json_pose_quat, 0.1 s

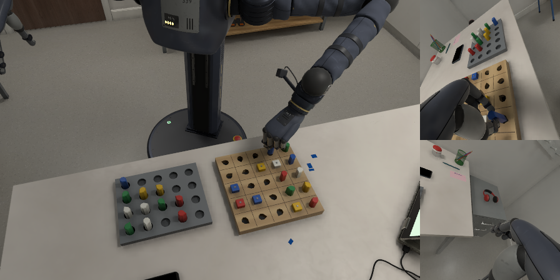R 475 -294 1062, 0 0 -100, 100 0 0, 96, tips 15 -12 123, 21 106 124, 4 106 125, -13 107 122, -28 104 102. L 353 362 810, -1 3 -100, -81 59 2, 5, tips 15 -32 124, 16 -59 125, 7 -45 63, -10 -43 56, -22 -42 51. Camera 944 346 1526, -60 -18 -78, -30 96 1
{"right": {"position": [0.475, -0.294, 1.062], "rotation": [0.001, -0.707, -0.707, 0.000], "gripper": 0.096, "thumb": [0.015, -0.012, 0.123], "index": [0.021, 0.106, 0.124], "middle": [0.004, 0.106, 0.125], "ring": [-0.013, 0.107, 0.122], "little": [-0.028, 0.104, 0.102]}, "left": {"position": [0.353, 0.362, 0.810], "rotation": [0.004, -0.451, 0.892, 0.014], "gripper": 0.005, "thumb": [0.015, -0.032, 0.124], "index": [0.016, -0.059, 0.125], "middle": [0.007, -0.045, 0.063], "ring": [-0.010, -0.043, 0.056], "little": [-0.022, -0.042, 0.051]}}

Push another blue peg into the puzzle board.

{"left": {"position": [0.352, 0.363, 0.804], "rotation": [0.004, -0.452, 0.892, 0.014], "gripper": 0.000, "thumb": [0.016, -0.045, 0.120], "index": [0.018, -0.046, 0.121], "middle": [0.007, -0.044, 0.063], "ring": [-0.011, -0.043, 0.055], "little": [-0.021, -0.041, 0.051]}}
